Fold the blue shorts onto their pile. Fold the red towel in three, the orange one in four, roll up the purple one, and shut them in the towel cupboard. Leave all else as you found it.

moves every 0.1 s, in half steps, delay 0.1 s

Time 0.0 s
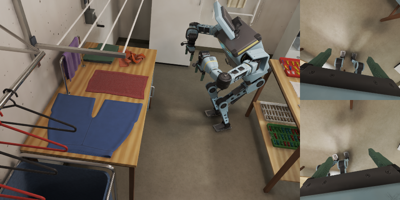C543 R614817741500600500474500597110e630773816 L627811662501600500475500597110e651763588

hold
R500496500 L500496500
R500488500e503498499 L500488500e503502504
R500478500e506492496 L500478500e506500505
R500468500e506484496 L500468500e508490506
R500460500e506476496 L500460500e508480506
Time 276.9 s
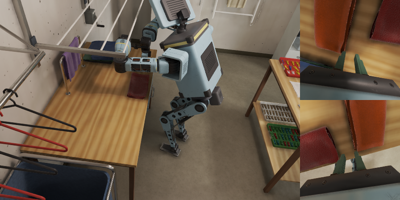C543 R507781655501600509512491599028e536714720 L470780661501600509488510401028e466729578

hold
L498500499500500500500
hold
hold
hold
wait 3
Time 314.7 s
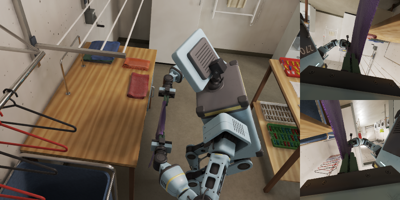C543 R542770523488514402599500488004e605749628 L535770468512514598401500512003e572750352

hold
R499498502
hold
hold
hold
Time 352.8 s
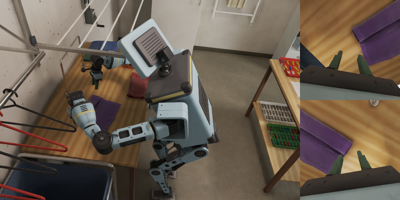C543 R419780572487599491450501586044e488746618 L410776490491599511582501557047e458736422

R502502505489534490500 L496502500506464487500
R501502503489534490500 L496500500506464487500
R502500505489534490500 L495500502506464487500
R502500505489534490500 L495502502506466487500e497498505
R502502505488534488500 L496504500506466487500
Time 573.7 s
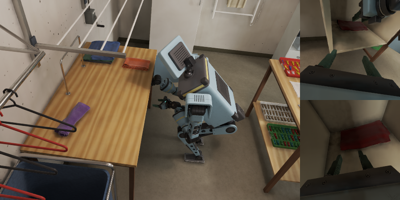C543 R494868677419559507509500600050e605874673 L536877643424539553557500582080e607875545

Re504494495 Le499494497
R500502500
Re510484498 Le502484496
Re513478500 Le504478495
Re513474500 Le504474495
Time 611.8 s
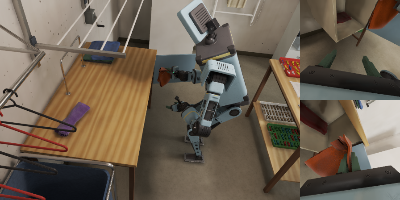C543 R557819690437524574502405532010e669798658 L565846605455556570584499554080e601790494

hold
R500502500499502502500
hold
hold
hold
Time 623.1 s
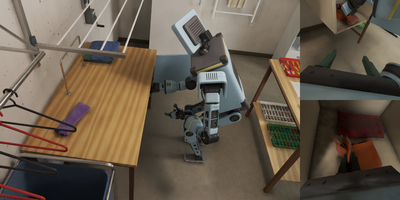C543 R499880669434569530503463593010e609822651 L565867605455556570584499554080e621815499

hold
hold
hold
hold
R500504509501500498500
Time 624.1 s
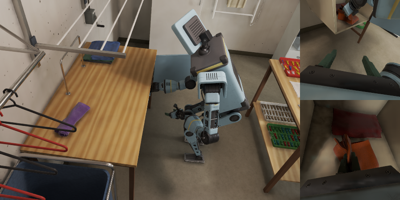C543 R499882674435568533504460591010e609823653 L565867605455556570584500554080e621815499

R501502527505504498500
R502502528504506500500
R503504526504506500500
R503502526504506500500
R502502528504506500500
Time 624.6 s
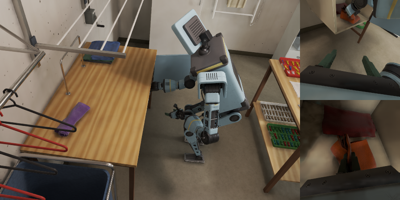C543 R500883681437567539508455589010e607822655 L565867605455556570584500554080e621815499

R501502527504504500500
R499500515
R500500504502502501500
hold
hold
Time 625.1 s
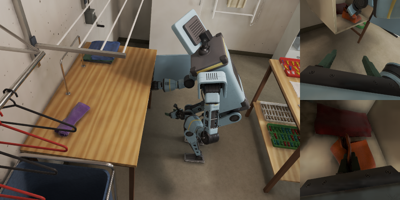C543 R500883686438566542510453588010e606822656 L565867605455556570584500554080e621815499

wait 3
R501500512502504501500
R501500525503506499500
R501500531504506500500
R501500531504508500500
R502500529504508502500
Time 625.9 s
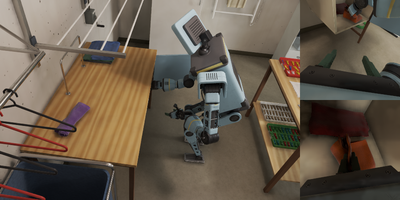C543 R500883689439565545512452587010e606822657 L565867605455556570584500554080e621815499

R500500524504506502500
R498498504504504500500
R497496483505502498500
R496496471505498498500
R497496470504498500500
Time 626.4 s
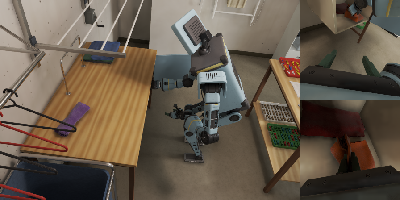C543 R500882692441564550516449584010e604822657 L565867605455556570584500554080e621815499

R498502472504498500500
R499508475507498499500
R497510479507500499500
R497510479506500501500
R498510477506500501500
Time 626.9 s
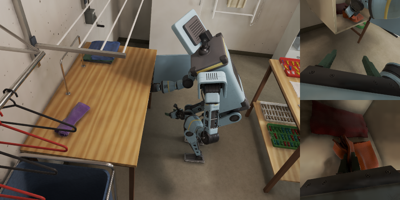C543 R499883685441562552513444582010e602821654 L565867605455556570584500554080e621815499

R498512477507498499500
R498512481505498498500
R498516486505498498500
R497518488504498500500
R498516490504498500500
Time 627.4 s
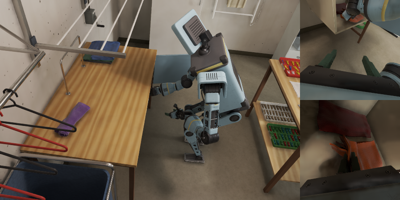C543 R498887679440560554512440579010e599819652 L565867605455556570584500554080e621815499

R499510493
hold
hold
hold
hold
R501500498500500500510
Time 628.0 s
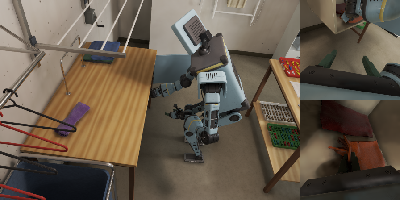C543 R498889678440559554511439578010e597819653 L565867605455556570584500554080e621815499

R501500498500500500511
R502500496
R499500497500498500511
R499500497498498499500
R500500496498498499500
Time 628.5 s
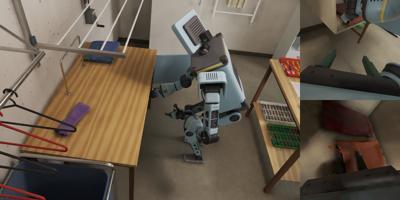C543 R498889677439559554510439579032e598819653 L565867605455556570584499554080e621815499

R501500489496492500500
R503500484493486501503
R506498483493486501500
R504496482493486501500
R502496481491484500500
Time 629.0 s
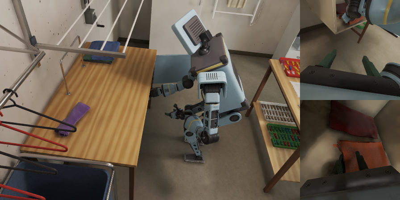C543 R499889674435561545503443582035e602820652 L565867605455556570584500554080e621815499

R503498479491484500500
R504496478491482500500
R507496477492482498503
R506494478492482498500
R505496476492480498500
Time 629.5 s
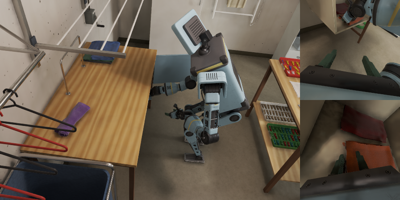C543 R500888668430565529489450586038e609823654 L565867605455556570584499554080e621815499

R505496476491480500500
R507494477492482498500
R509480485496482500500
R514466493500484500503
R518462495502484501500
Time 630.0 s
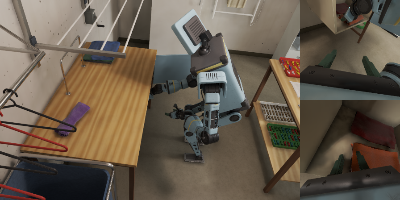C543 R502884663426566513474455585038e615825662 L565867605455556570584499554080e621815499

R516460494502484501503
R515460496502484501500
R515458496502488501500
R522462499494502504500
R528466507484520506504
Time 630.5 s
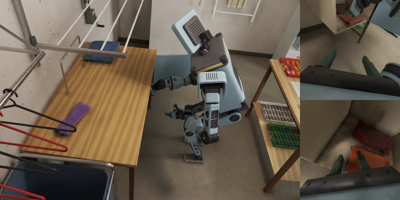C543 R507873661425566505465454581042e622826672 L565867605455556570584500554080e621815499

R531468510480528506500
R528466511480530506500
R530466512481530507500
R531466510481530509504
R531466510479530508500
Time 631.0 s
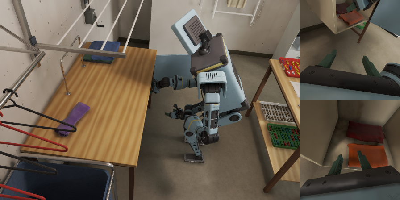C543 R515864664423563513490469594050e633826663 L565867605455556570584499554080e621815499

R528470511480528506500
R516482508489516504500
R505494503497506501500
hold
hold
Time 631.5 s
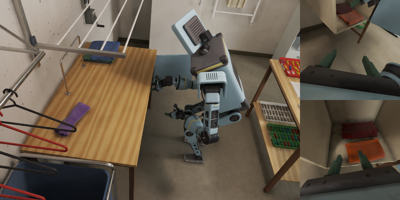C543 R520858666423562518507479598050e639825653 L565867605455556570584500554080e621815499

R484522524492500494507
R469544547486502487514
R462554562484502483500
R464552558483502485506
R463550560483502485500
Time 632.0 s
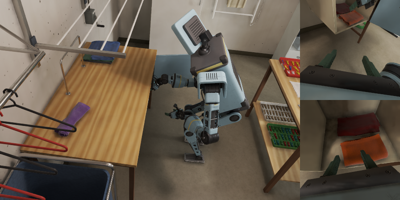C543 R514868676430570513507489599069e630826661 L565867605455556570584499554080e621815499

R465550556483502485500
R470546550487502485500
R475544539494500488500
R478542534497498492500
R480540533497498492500
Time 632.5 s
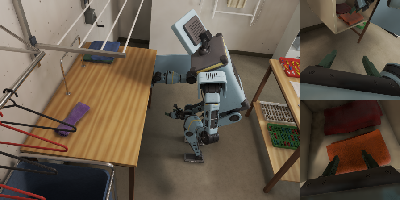C543 R505881689439579505507499600070e615824675 L565867605455556570584500554080e621815499

R488530521498500495500
R495522506
R501518498
R501516498
R500516500
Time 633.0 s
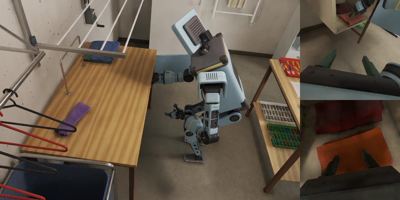C543 R503888693441581504507500600070e608822678 L565867605455556570584499554080e621815499

R499514502
R497510505500502500500
R495504511500504500500
R494502513498504499500
R493502514500504500500
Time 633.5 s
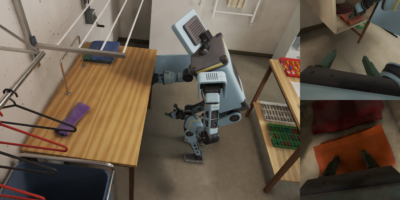C543 R503890694441581505508500600070e607822678 L565867605455556570584500554080e621815499

R494502517500506500500
R493502514500506500500
R493502514501504498500
R494502513501504498500
R498502510500504500500
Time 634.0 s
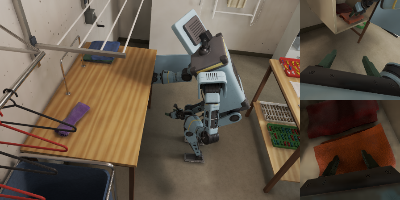C543 R501890698442581507512500599070e604821679 L565867605455556570584500554080e621815499

hold
hold
hold
R504482497500498500503
R508462497501498503504
R509450495500498504500
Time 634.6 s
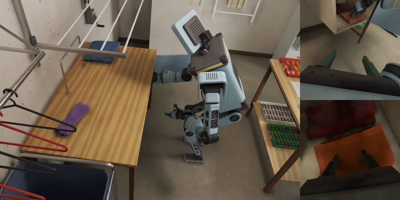C543 R501889698442581508513500599073e604821679 L565867605455556570584499554080e621815499

R512448494499498506503
R526448488500498509500
R542448480501498512500
R551448476502498514500
R551448476502496514505
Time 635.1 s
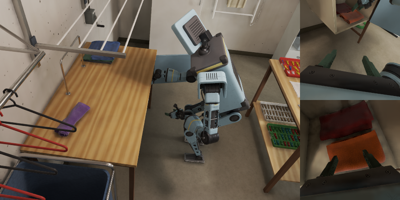C543 R507875695436576507511500599077e617824678 L565867605455556570584499554080e621815499

R551446476502496514500
R551446476502498514500
R551448476502498514500
R551448476500498513506
R551446476499496511500
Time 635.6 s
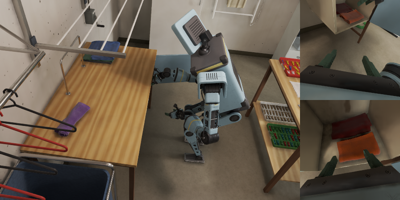C543 R521860689426567507509500600082e637825674 L565867605455556570584499554080e621815499

R552444474501496507503
R552444474501496507500
R552444474501496507503e556486480
R551444476499496506500e553486481
R547448476500498504500e551484486
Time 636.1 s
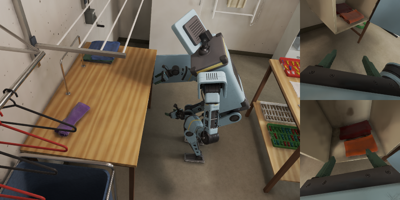C543 R535845682421561505506500600094e654823671 L565867605455556570584500554080e621815499

R529468485e531488495
Re512496499
R500500500499500502500
hold
hold
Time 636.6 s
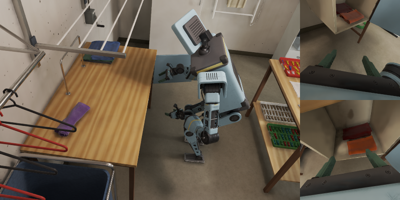C543 R542837679419559504505500600094e661820669 L565867605455556570584499554080e621815499

hold
R497490501e498492508 L497490501e509494504
R497474501e499478517 L497474501e516480508
R498458499e499466522 L497458501501500503500e517468506
R500450500e499462522 L498450499e514462504
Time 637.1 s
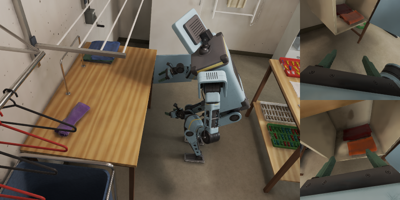C543 R542835679419559504505500600094e661818671 L565864605455556570584499554080e623813500

R500446500e498462519 L498446499e512462503
R500452500e499462515 L498452499e509462504
R500460500e501462512 L502460501e509464504
R500462500e501460512 L502462501e511464505
R502470501e504458511 L503470499e512464508
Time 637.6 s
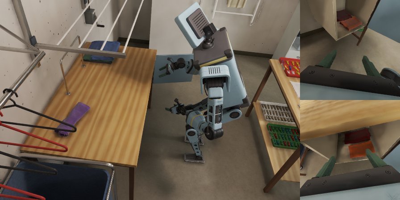C543 R542821679419559504505500600094e660808675 L565851605455555570584500554080e626803501

Re506468510 L503486499499500497500e510472507
R503500499 L503498499e506490505
hold
hold
hold
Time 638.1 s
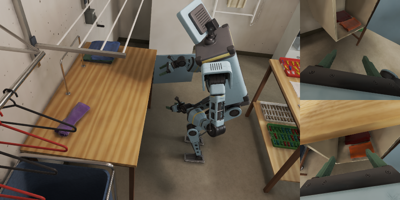C543 R542818679419559504505500600094e661801677 L565847605455556570584499554080e628798502

R498476495502490492503 L481462498500494500500
R499456488503480484500 L462424496498488499500
R499448488504474482500 L455410497498486499500
R501450487502474481500 L455410497498486499500
R501448487502476481500 L456410495498486499500
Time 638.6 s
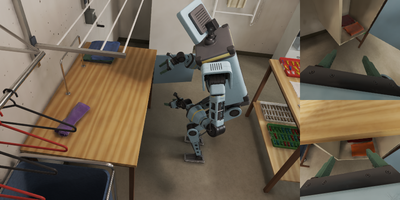C543 R542811677425566496493499600097e654802687 L559834604451557566580500560080e628798503

R501448487502476481503 L454410494498486499500
R501448487502476481500 L454410494498484499500
R501448489504474482500 L456412495498486499500
R492452489504472486500 L458422500498488499500
R482454491503472493500 L462430506498490499500
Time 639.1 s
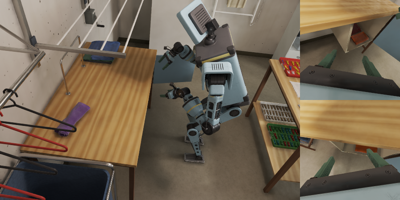C543 R542797674440578482470499596100e634799702 L547810603444559558572500570080e621802511

R477454492502472496500 L463434507498490499500
R478454490502472496503e433468535 L463436507498490499500
R478452490502470496500e434454546 L462434506498490499500
R477454492502470496500e439446549 L461436508499490497500
R479454492502472496500e443442546 L463436509499490497500
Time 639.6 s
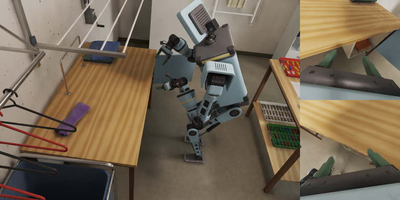C543 R537784671451581469446499584103e615790712 L537792604439560552565500576080e606805525

R476454491503472495500e441440541 L462438506498490499500
R455462483503474495500e431436529 L449452500500490500500
R432470475504474497500e417446503 L436466494500490500500
R421476470504476497500e413458479 L429476491500492500500
R418476468504476497500e414450477 L429474491500492500500
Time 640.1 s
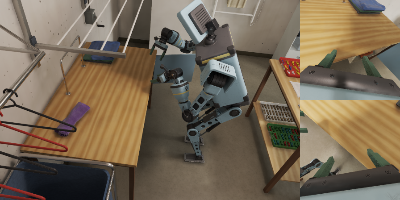C543 R526774667464584460426500567103e597774721 L524778605435561545558500582080e589802538

R419476471504476497500e418446472 L429474491500490500500
R426478474504478497500 L435476492500490500500
R453486482503486499500 L461484495
L487494499
hold
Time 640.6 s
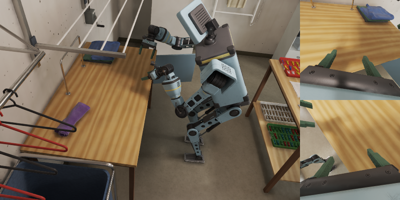C543 R506768660475587457414501551103e577763713 L507772603433562541552500586080e577797543

hold
hold
hold
hold
R499500502
